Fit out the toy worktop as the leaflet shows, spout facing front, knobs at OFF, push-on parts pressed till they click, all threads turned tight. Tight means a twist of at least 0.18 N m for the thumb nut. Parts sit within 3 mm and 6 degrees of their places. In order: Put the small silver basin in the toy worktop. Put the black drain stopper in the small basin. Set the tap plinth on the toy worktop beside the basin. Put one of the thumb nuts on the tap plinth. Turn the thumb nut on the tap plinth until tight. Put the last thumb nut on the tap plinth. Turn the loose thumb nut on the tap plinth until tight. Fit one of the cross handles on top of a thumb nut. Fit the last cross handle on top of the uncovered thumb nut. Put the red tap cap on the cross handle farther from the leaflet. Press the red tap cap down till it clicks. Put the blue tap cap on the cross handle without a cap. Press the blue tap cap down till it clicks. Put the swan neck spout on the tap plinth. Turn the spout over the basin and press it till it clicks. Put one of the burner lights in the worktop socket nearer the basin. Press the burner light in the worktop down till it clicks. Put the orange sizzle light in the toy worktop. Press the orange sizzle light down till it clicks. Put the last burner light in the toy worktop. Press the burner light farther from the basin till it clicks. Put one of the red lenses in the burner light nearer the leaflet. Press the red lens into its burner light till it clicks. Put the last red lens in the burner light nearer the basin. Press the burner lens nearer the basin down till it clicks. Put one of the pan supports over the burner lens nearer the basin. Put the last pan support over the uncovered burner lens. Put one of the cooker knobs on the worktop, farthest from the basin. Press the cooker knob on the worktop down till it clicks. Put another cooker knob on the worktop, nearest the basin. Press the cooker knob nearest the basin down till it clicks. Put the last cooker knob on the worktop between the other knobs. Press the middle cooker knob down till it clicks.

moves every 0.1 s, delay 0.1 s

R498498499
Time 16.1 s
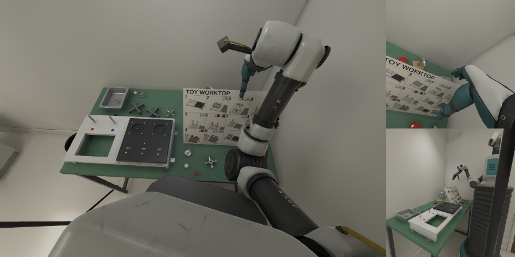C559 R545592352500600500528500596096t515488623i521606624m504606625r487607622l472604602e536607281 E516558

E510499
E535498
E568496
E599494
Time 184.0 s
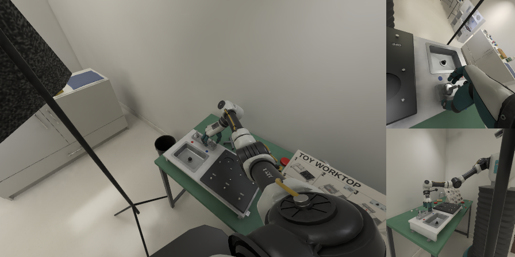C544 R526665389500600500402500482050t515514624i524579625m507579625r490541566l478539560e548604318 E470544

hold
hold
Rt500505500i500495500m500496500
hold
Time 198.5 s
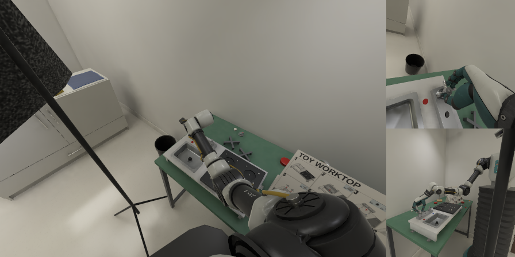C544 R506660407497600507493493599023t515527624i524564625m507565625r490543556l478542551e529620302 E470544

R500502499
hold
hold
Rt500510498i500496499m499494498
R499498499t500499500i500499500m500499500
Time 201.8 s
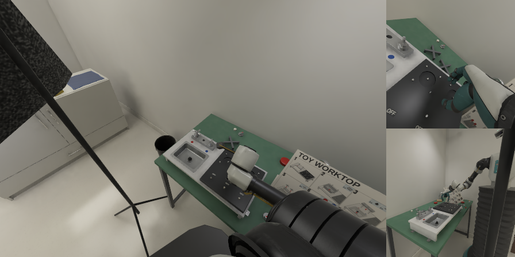C544 R556655347500600502557498582049t514515624i524579625m507578625r490540566l478539559e593612263 E470544

hold
R497500501
R497500502
hold
hold
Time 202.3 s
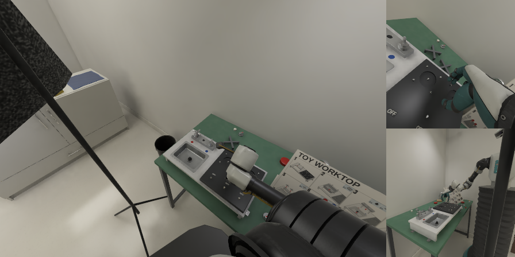C544 R555655347500600502557498582049t514515624i524579625m507578625r490540566l478539559e592613263 E470544

hold
B499500498
B496501488
B490502472
B483503455
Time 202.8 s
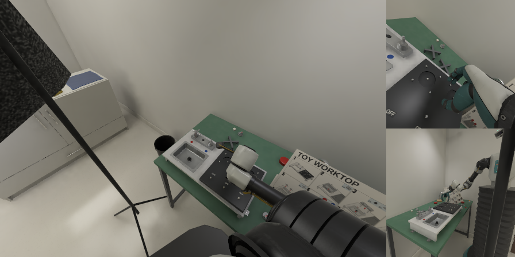C544 R555655347500600501557499582049t514515624i524579625m507578625r490540566l478539559e593613260 E470544

B478503443
B474504434
B474504432
B476504436
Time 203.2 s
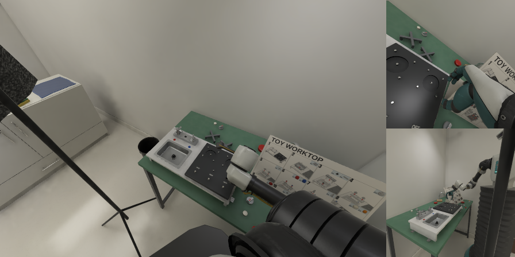C544 R555655347500600502557498582049t514515624i524579625m507578625r490540566l478539559e593613259 E470544

B479504444
B484503458
B490502473
hold
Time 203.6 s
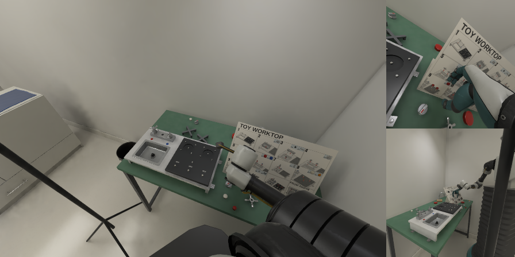C544 R555655348500600502557498582049t514515624i524579625m507578625r490540566l478539559e591614264 E470544

hold
hold
hold
hold
